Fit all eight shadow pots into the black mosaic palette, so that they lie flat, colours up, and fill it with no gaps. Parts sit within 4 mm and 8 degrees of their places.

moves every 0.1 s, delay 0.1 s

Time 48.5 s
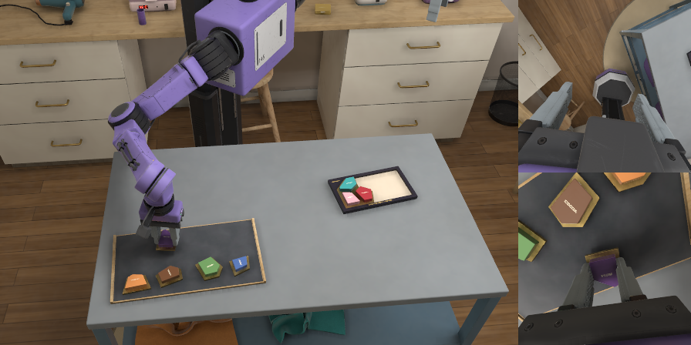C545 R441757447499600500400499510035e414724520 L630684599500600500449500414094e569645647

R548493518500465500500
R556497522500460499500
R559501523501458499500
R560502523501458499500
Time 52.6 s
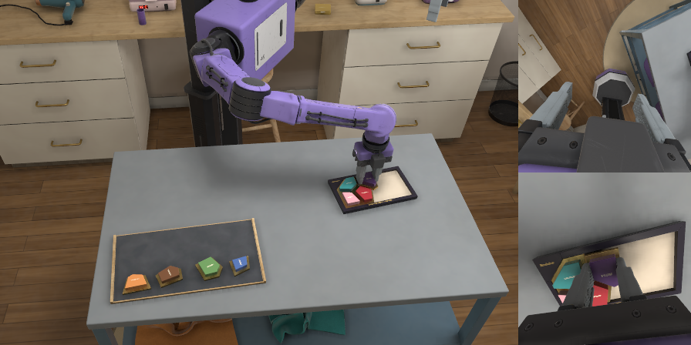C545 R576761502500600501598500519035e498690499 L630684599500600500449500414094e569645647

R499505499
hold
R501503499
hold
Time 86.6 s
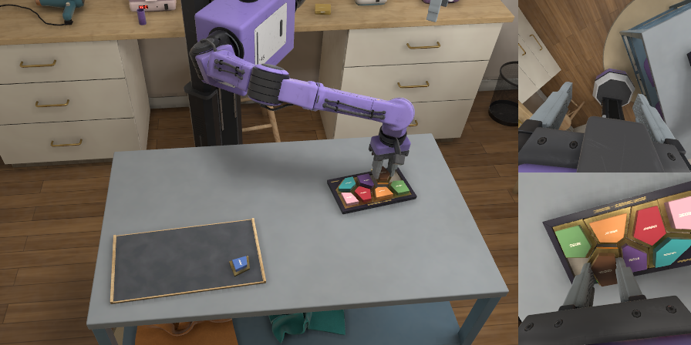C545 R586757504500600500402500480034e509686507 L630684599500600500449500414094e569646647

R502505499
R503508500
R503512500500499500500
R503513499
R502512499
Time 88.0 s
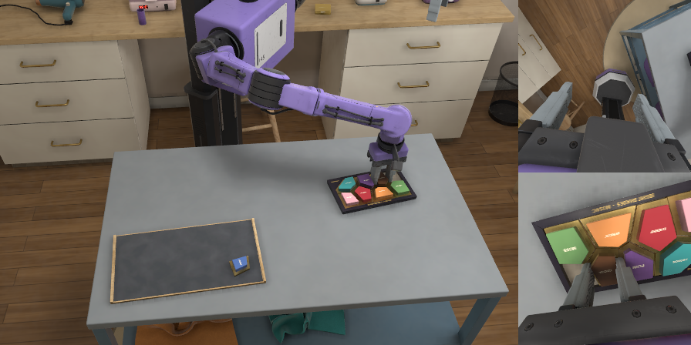C545 R586763504500600500402500479034e509688506 L630684599500600500449500414094e569646647

R503502498500500500510
R503502498500500500504
hold
R502502498
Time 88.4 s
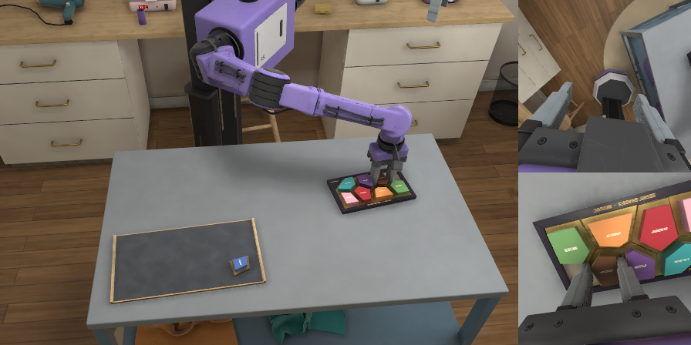C545 R586763504500600500402500479038e509688506 L630684599500600500449500414094e569646647

R502499498
R502487498
R501473497
R494471492500495500500
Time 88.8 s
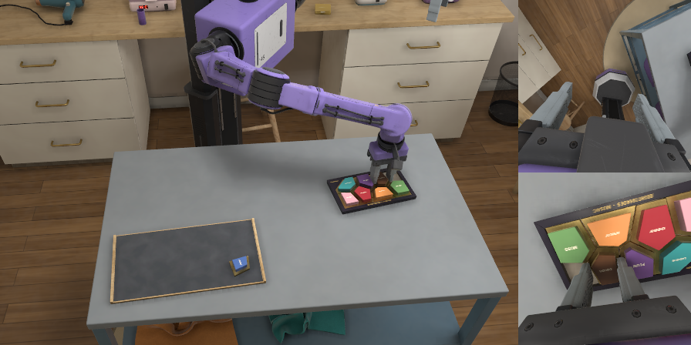C545 R586761504500600500402500479038e509688506 L630684599500600500449500414094e569646647

R483478485500490501500
R469489474500482501500
R458494465501476501500
R450498460501472500500
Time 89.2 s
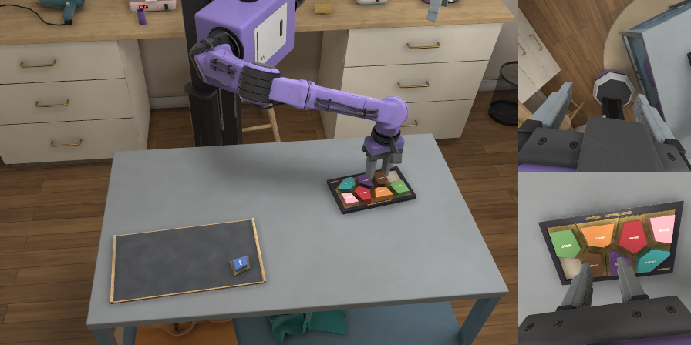C545 R579753499500600500406500467038e503683504 L630684600500600500449500414094e569646647

R447500459501471500503
R447501460500470500500
R447502460500470501504
R447502459500470501500
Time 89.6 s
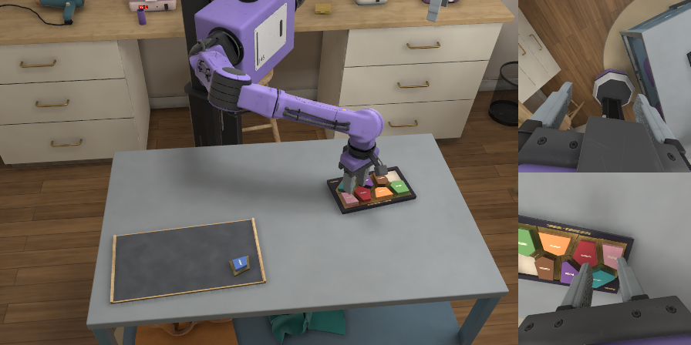C545 R561752486501600500422501437038e486682497 L630684599500600500449500414094e569646647

R447502458500471501500
R447502458500471501500
R447502458500470501500
R447502458500470501500
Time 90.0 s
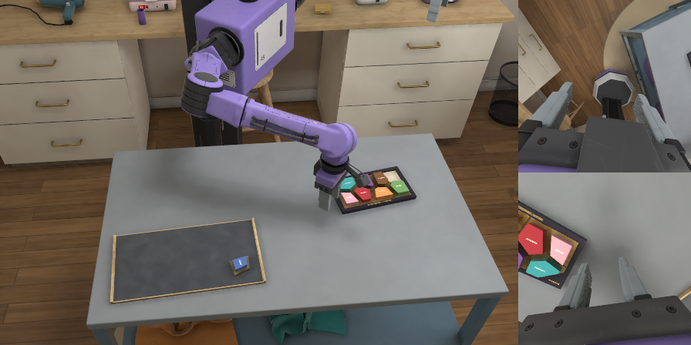C545 R543752473501600500448501415042e469683494 L630684599500600500449500414094e569646647

R448502457500470501500
R448502457500471501500
R448503457499471501500
R447503456499470501500
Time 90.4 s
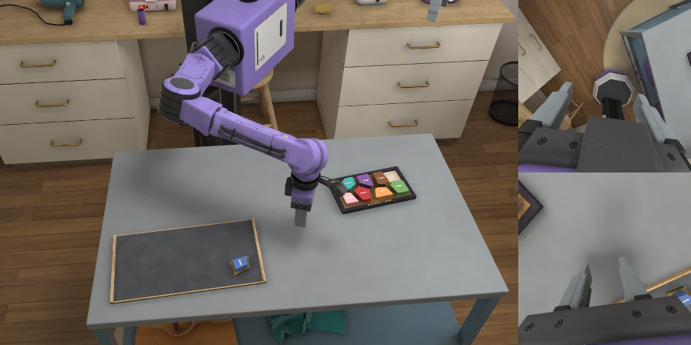C545 R524752459501600501480501402042e455687494 L630684599500600500449500414094e569646647

R448503456500470502500
R448503456500470502500
R449504456500470502500
R449507457500471501500
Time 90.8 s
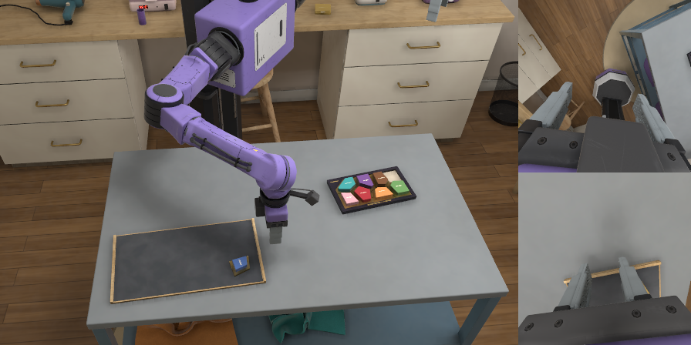C545 R506752446501600500515500401042e445693496 L630684599500600500449500414094e569646647

R452511458500472501500
R460515463500477501500
R472517470500482501500
R486514479
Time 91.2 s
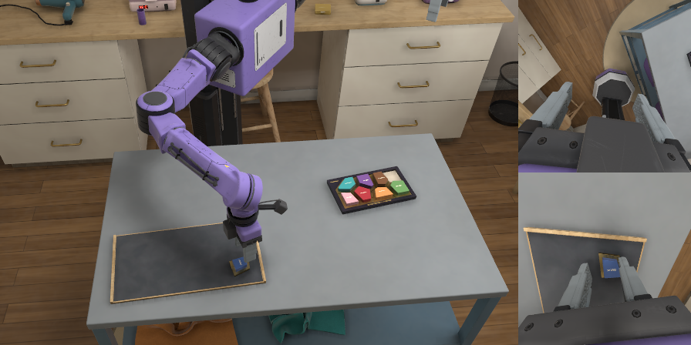C545 R489755435501600500544500410042e439699497 L630684599500600500449500414094e569646647

R497509486500495502500
hold
hold
hold
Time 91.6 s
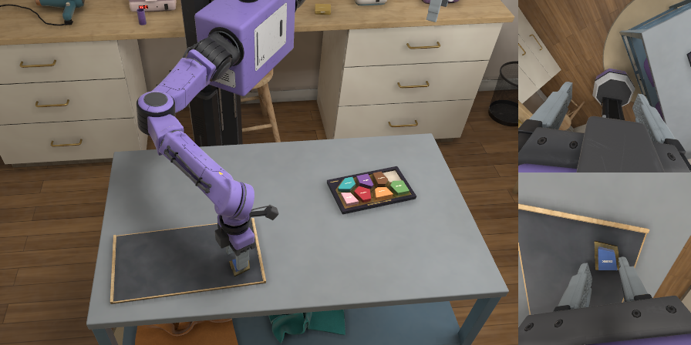C545 R485757433500600500550500413042e439699497 L630684599500600500449500414094e569646647

hold
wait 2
R507502491
R507502490
hold
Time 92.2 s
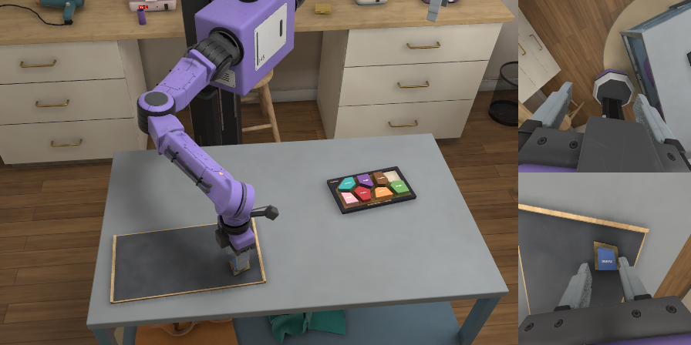C545 R486757432500600500550500413042e440699497 L630684599500600500449500414094e569646647

R506503491500500500500
R505503492
hold
hold
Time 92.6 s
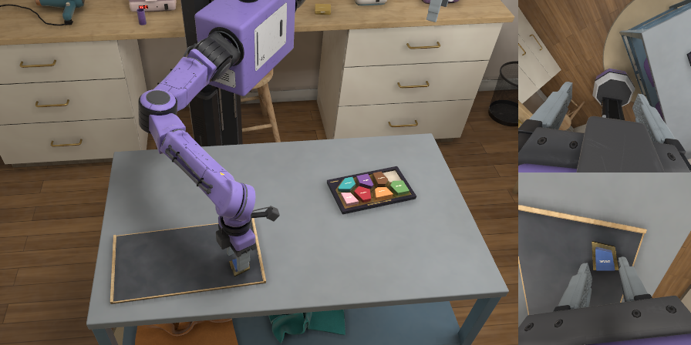C545 R486757432500600500549500413042e441698497 L630684599500600500449500414094e569646647

R506507491500499500500
R505512492
R505516492
R504516493500500500496
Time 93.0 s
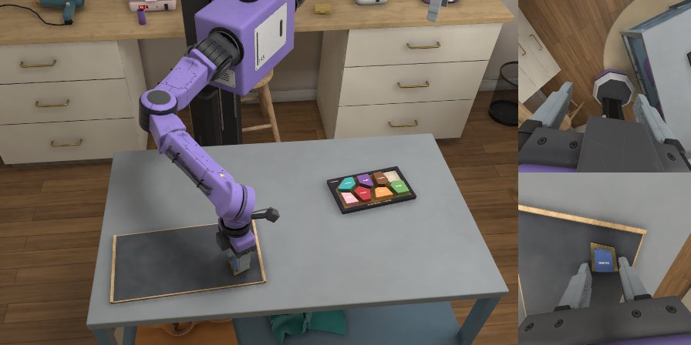C545 R486759431500600500550500413042e441698497 L630684599500600500449500414094e569646647

R504514493
R505511493
hold
hold
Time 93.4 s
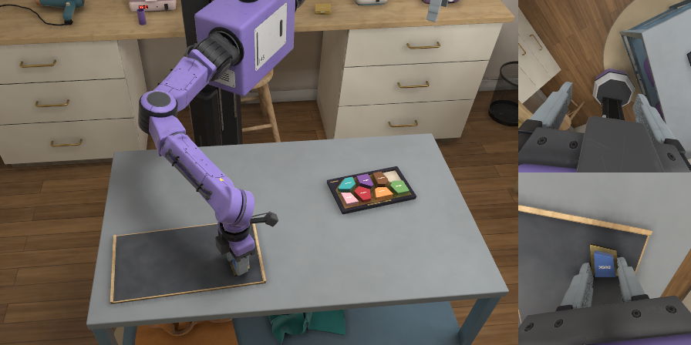C545 R486763432500600500550500413038e440699497 L630684599500600500449500414094e569646647

hold
R505503492500499500486
hold
hold
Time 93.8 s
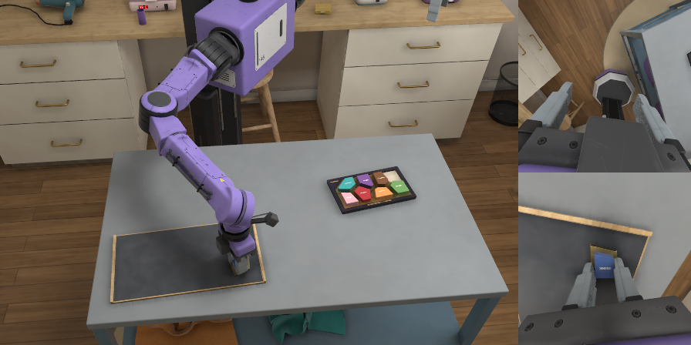C545 R486763432500600499550499413029e441699497 L630684599500600500449500414094e569646647

R505503493
R505503493501500500493
R505503493501500500504
hold
R505503492500500501500
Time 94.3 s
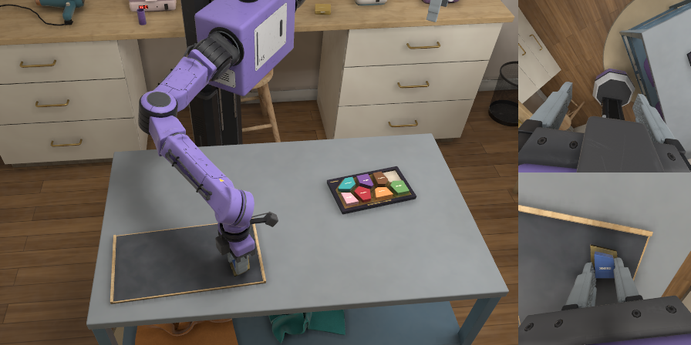C545 R486763432501600500550500413029e441699497 L630684599500600500449500414094e569646647

hold
hold
hold
R505503493
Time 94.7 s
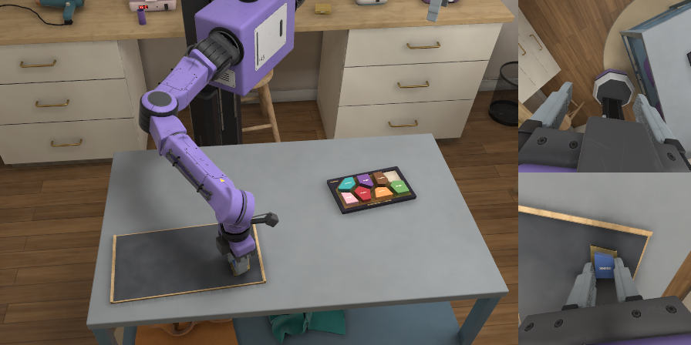C545 R486763431500600500550500413029e441698497 L630684599500600500449500414094e569646647

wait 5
R505503493
hold
R505503494
hold
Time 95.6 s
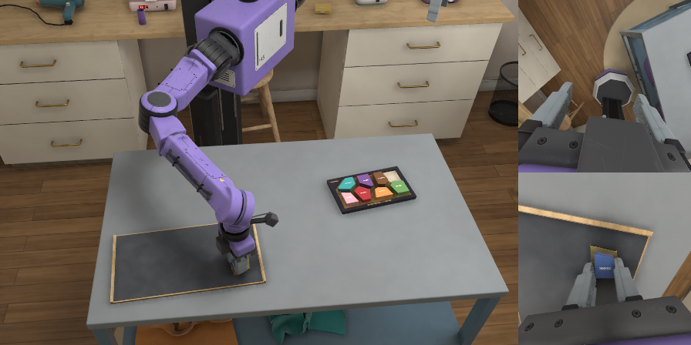C545 R486763432500600500550500413029e441699497 L630684599500600500449500414094e569646647

R505503493
hold
hold
R505491493
R507481494
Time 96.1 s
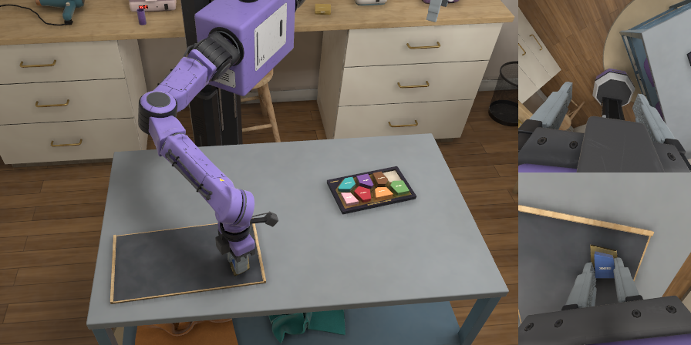C545 R486763432500600500550500413029e440699497 L630684599500600500449500414094e569646647

R514476500500503500500
R524481508501508500500
R538488518501514501500
R550493526501519501500e498504500
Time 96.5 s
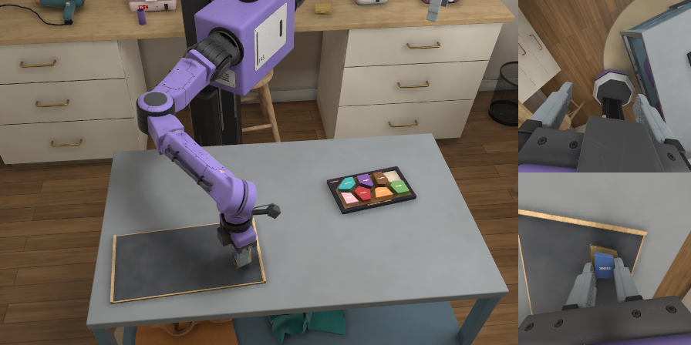C545 R488756434501600500547499412029e439699497 L630684599500600500449500414094e569646647

R557497531500522501500e501502499
R559500534500524500500
R558500535500524500500
R557501536500524499500
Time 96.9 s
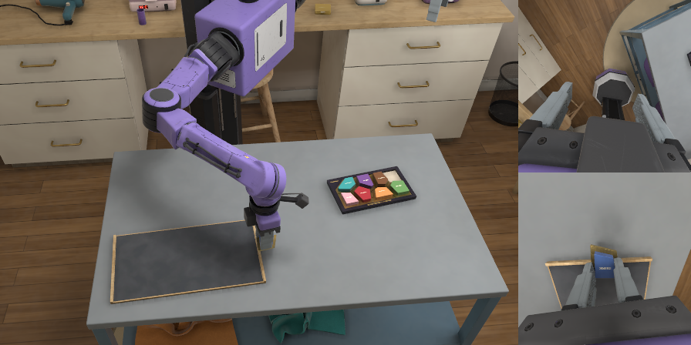C545 R504754444499600500525500403029e444695496 L630684599500600500449500414094e569646647

R556501537500523499500
R556501538500524499500
R556501538501524500500
R556501538501524500500
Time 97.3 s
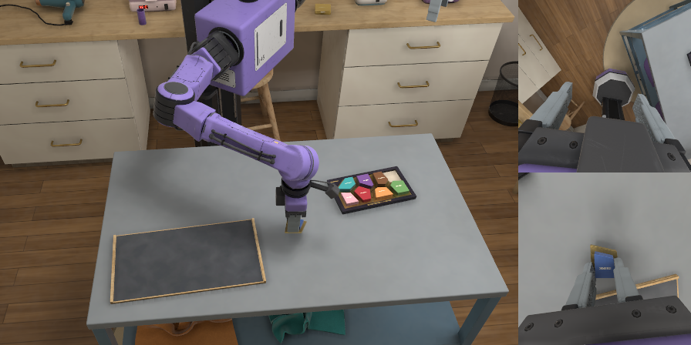C545 R523753458500600500498500400029e453690494 L630684599500600500449500414094e569646647

R556501538501524500500
R556501538500524499500
R556501538500524499500
R556501538500524499500
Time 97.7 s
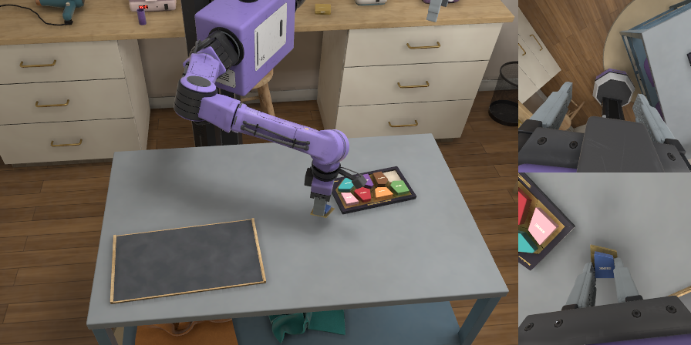C545 R541753471499600500470500405029e467685494 L630684599500600500449500414094e569646647

R556501537500524500500
R557501537500524500500
R557501537500524500500
R557501538500524499500
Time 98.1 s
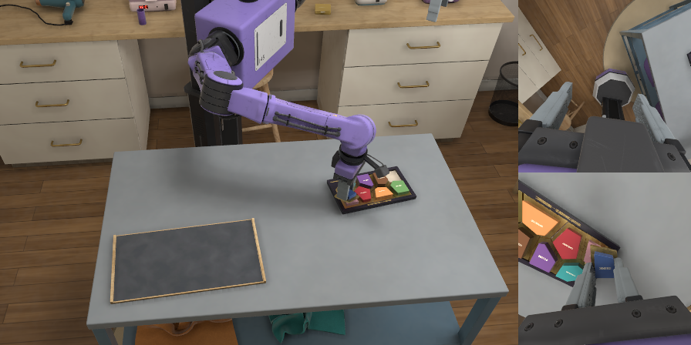C545 R559753484499600500445500416029e483683496 L630684599500600500449500414094e569646647

R557501538500524499500
R557502537500524499500
R557503536500523500500
R555505534500522500500
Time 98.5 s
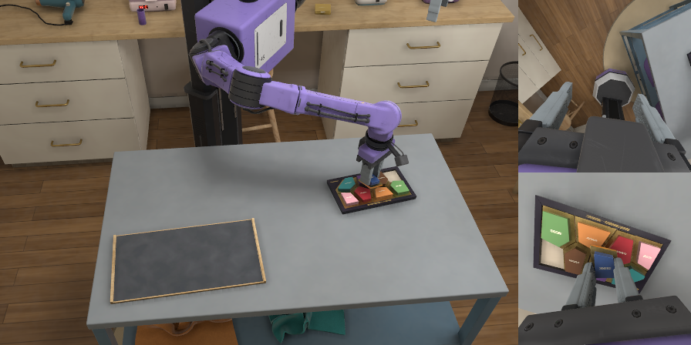C545 R578753498500600501424500435029e500684502 L630684599500600500449500414094e569646647

R547507529500518500500
R536509521500514499500
R522510511500509499500
R512509503
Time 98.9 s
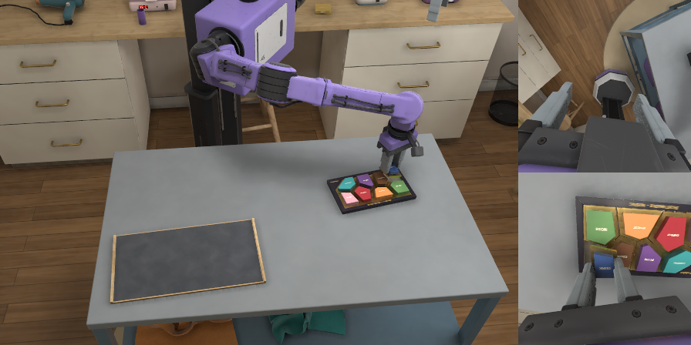C545 R593755509499600501412500453029e515687511 L630684599500600500449500414094e569646647

hold
hold
hold
hold
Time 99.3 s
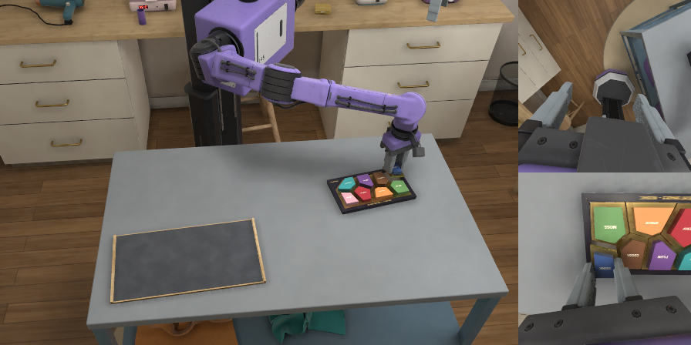C545 R595757510500600501410501457029e517689512 L630684599500600500449500414094e569646647

hold
hold
R502501499
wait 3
R503505498499500501500
